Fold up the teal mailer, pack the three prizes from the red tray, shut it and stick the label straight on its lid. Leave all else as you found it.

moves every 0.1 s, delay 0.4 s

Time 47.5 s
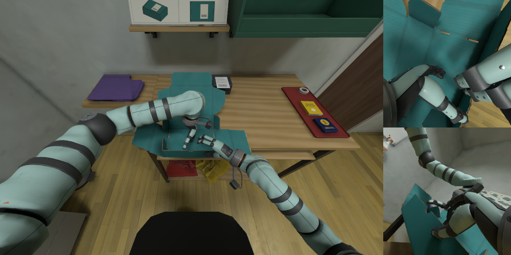C553 R511614312433563540452423542049t514507604i518568605m503568605e596619231 L495624320470576442477435427081t513515601i518405600m504406603e433575304 E500543

R533503487499501498500t496505500 Li500504502
R533505493493504494500t499499500 Li499505502
R527507499488507490500t502495501 L498506497t499495501i500504502
R523510503484509487500t503495501 Lt500493502i500505503
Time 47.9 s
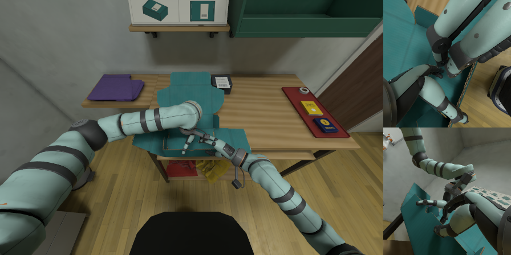C553 R516614310434563540452423541041t511515604i518568605m503568605e602616228 L495626318474586456473450418081t513516601i519400599m503405603e427578301 E500543

R521511505482511486500e492506499 Lt500493502i500505503m502499501
R521511505482512486500t501498500e494505506 Lt500495502i500507503
R516508504486509489500e498502509 Lt501496502i500505503
R507504502493504495500e500500506 Lt501495502
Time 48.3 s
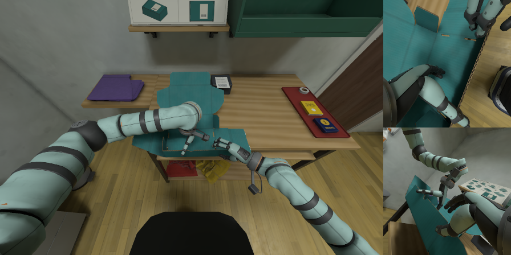C553 R529618309447577534447438558043t511512604i518568605m503568605e607612224 L495626318474586456474450418081t513518600i518403600m503405602e427578301 E500543

Lt500494502i500504502
Lt498494502i500503501m502499501
Li500501500
Lt498494501i500499499
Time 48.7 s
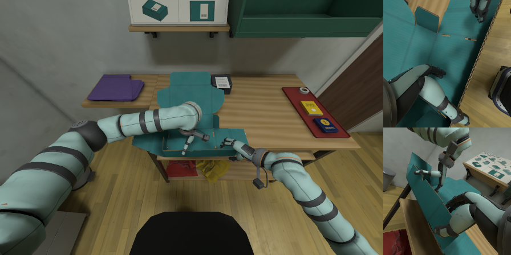C553 R536622310462590523448459575045t512510604i518568605m503568605e605613226 L495626318474586456473450418081t514517600i518406602m503406603e427578301 E500543

R499498503 Li500496498m502500501
R496498519500496499500 Lm502500502
R491498535500492498500 Lt499497501m502501502
R481497537499492497500 Lt499498501
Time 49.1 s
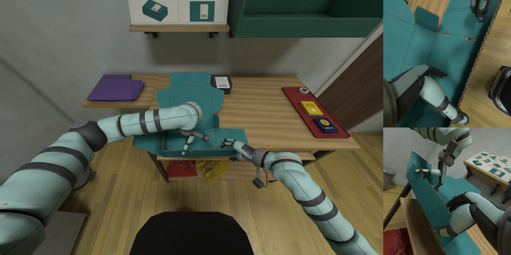C553 R536622310462590523447459575045t512510604i518568605m503568605e605613226 L495626318474586456474450418081t513515601i518412604m503405602e427578301 E500543

R471497529498495496500 Lt499499501i500496498
R463499515494501495500t500502500e471509538
R459501502491508493500t500503500e463513529 Lt500499501i500497499
R464502489489512493500t501504500e464514518 Li500496498
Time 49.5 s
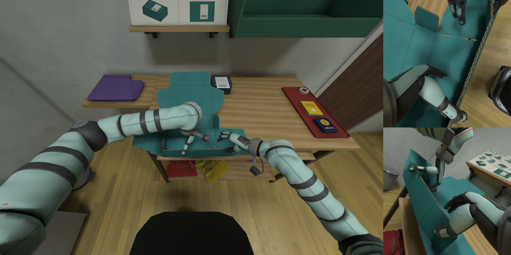C553 R532622322463591519440461570047t513508604i518568605m503568605e605611243 L495626318474586456474450418081t512512601i518411604m503406603e427578301 E500543

R475501484490512495500 Lm502501502
R498499497499502500500
R520494514509490504500t502501500 Lt500498501
R532488515512486506500
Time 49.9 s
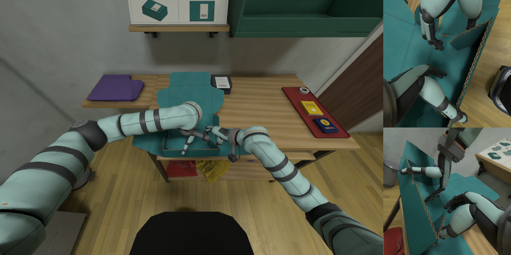C553 R517623323473596510443476579046t511509604i518568605m503568605e592616255 L495626318474586456474450418081t512515601i518409603m503406603e427578301 E500543

R533482509510488506500t500499500 Lt500497501m501502502
R525470503506493504500t500498500 Lt500495501
R515463499
R506475498 Lt500495501
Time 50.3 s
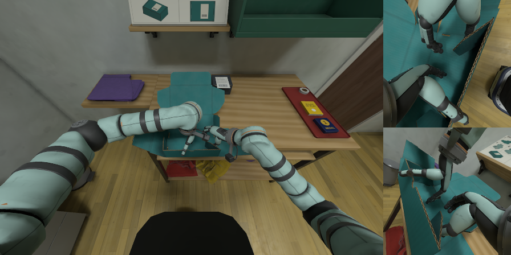C553 R522621326469594514438469572044t513512604i518568605m503568605e598612254 L495626318474586456474450418081t513517600i517410604m504406603e427578301 E500543

Lm502502501
hold
hold
hold
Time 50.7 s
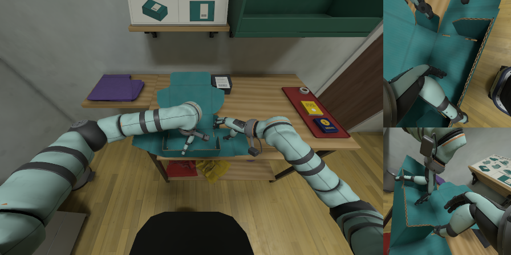C553 R530609326464592517435463566045t513511604i518568605m503568605e608604255 L495626318474586456474450418081t513514601i517410604m503406603e427578301 E500543

R508496504492503506500t500497500i500502500m500503500 L498506497
R516494508483507513500t500492500i500508500m500508500e507493500
R519493509479509515500t500487500i500513500m500513500e507492501
R519494509479509514500t500487500i500512500m500512500e508491501 Lt499498501
R519494508479509514500e508490501 Lt499499501
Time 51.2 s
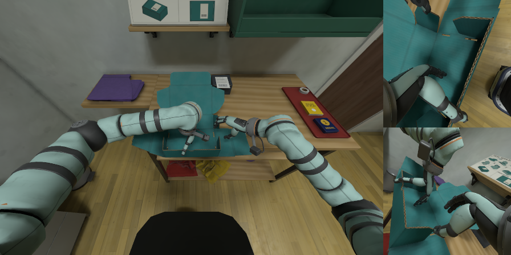C553 R530608326463592515436463568045t513510604i518569605m503568605e609603255 L495626318474586456474450418081t513513601i517410604m504406603e427578301 E500543

R518494508479509514500e506492501 Lm502502502
R513497511481509515500 Lt500498501
R505499513483510517500
R496502516485511518500 Lt500498501
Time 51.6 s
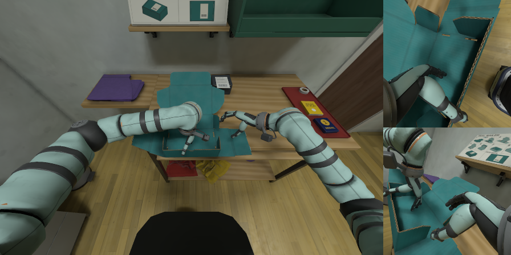C553 R538606330444583494453475585072t513497605i518582605m503581605e613599255 L495626318474586456474450418081t513514601i517410604m504406603e427578301 E500543

R490504519487511520500
R488505520488511521500
R487505520488512520500 Lm502502502
R486505519489512520500
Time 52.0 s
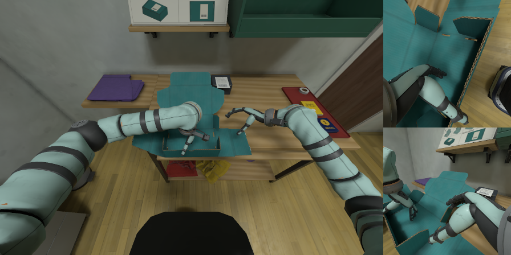C553 R542604335424562483471491595076t513495604i518583605m503583605e611600256 L495626318474586456474449418081t513515601i517409604m503406603e427578301 E500543

R484507518489511520500 Lt500495502
R478511514491509516500 Lt500494502
R474512509494507510500
R482508504497504505500 Lt501493502
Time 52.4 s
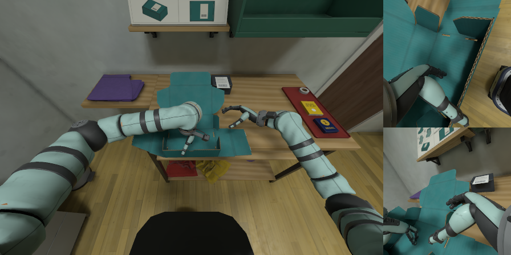C553 R537606344406532488488503599076t513495604i518583605m503583605e602608257 L495626318474586456474450418081t512518600i517409604m504406603e427578301 E500543

Lt501493502m501502503
hold
R499499499
hold
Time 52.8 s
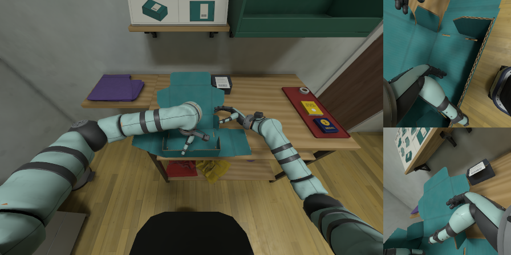C553 R528610349401511497498513599076t513495604i518583605m503583605e593614258 L495626318474586456474450418081t513516601i517409603m504406603e427578301 E500543

R499499500 Lt500497501
R500500499 Lt500498500m502502501
R500503494499500499500
R500506489 Lt500499501
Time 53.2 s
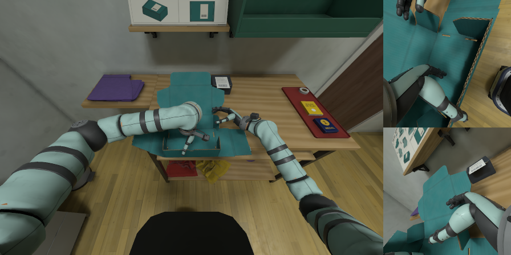C553 R527610350401510497499514599076t513495604i518583605m503583605e593614258 L495626318474586456473450418081t513512602i517409603m503406604e427578301 E500543

R500506485499500498500
R500504482499500498500 Lt500499501
R500501481499500499500e504504485
R500501480 Lt500496501
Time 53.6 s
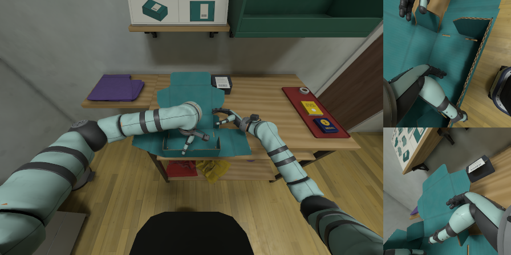C553 R527612347401511497499515599076t513495604i518583605m503583605e594614256 L495626318474586456473450418081t513513601i517409603m504407603e427578301 E500543

R499503479
R499504479m497498500 Li500497499
R500506480m495498501
R499508482499499500500m494499501
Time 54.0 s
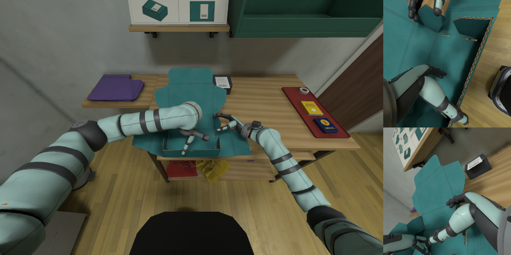C553 R528613339401513498500515599077t513495604i518583605m507585605e596616249 L495626318474586456474450418081t513515601i518408603m504406603e427578301 E500543

R498509489505499500500 Li500498499
R497509496512499500500m493501500
R497509499516499500500m495503499
R496509499516499500500m494504499 Lt500499500
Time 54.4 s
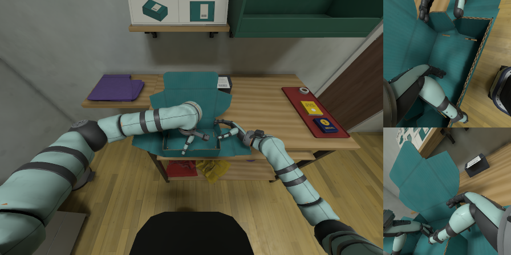C553 R528614331401513498500514599075t513495604i518583605m507582606e598617241 L495626318474586456474450418081t513514601i518406602m503406603e427578301 E500543

R497506500509500500500m494504499
R499504501502500500500t496500500m494503499 Li500501500
Rt493500500m494503500
Rt492500500 Li500501500m501503501
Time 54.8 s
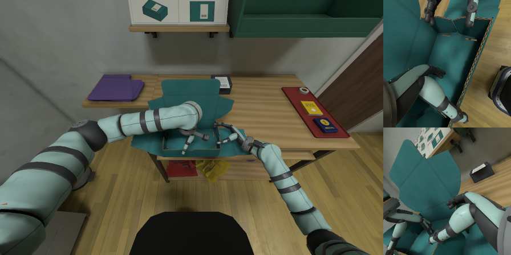C553 R527617329401514500499490600075t516495605i518583605m505582605e589622236 L495626318474586456474450418081t513514601i518404601m503406603e427578301 E500543

Rt491500499 Li500501500
R499504501t490500499
Rt489500499
Rt488499499m494501499 L498503497t499503499i501499499m501499500
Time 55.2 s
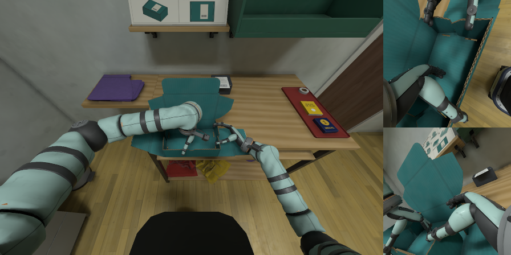C553 R527617329401514501499487599076t518495605i518583605m504584605e588623236 L495626319474586456474450418081t513514601i518406602m504406603e427578301 E500543

L498489498t499504499
Rt487499498 L499473499498499500500t499504499i501499500m501498500
Rt487499498 L501462501501498499500t500502499i500499500m500498499
Rt486498498 L501462501502498499500
L501476501m499499499e501485504
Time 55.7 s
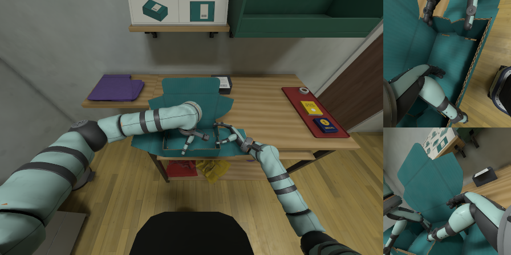C553 R527617329401514501499488599075t517496605i518583605m504583605e588622236 L495624318474585455474449418081t512516600i518405601m504405603e427577302 E500543

Rt486497498
hold
Rt486497497
Rt485495497i500503500m494504500 L498499500t500497502i500504503m500503502
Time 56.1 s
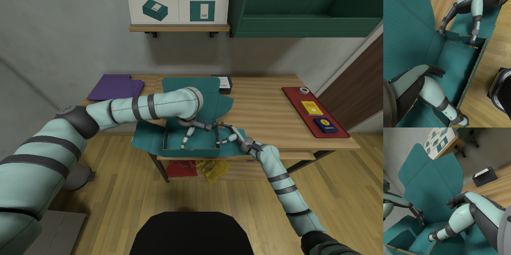C553 R527617329401514501499488599075t515496605i518583605m503584605e589622236 L495611318476587456475451417081t512518600i518404601m504404602e426567305 E500543

Rt485493496m494505500 L487494501502505495500t500491505i500510505m500509504
Rt485492496i500502500m494505500 L475490502504511490500t500487504i500514504m500512503
Rm494504499 L469489502505513489500t500486503i500513503m500512502
Rt485493495 L468488502505513489500i500509500m500511500e460518478
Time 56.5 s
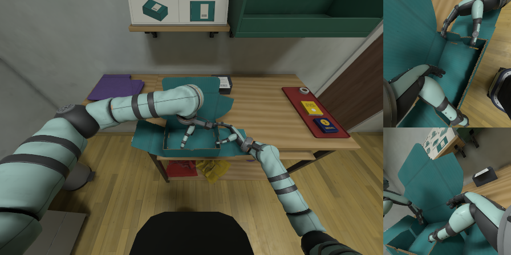C553 R527617329401514501499488599076t514496605i518584605m503584605e589622236 L495611318476586456475450417081t512517600i518405601m504404602e426567305 E500543

Rt484494495m495502499 L469488502504513489500t500496501i500510500m500512500e463519475
L470489502504514489500i500511500m500512500
Rt484494495 L470490503505514489500t501497500i500505500m500505500
Rm495500500 L471491504505514489500t500492500i500504500m500505500
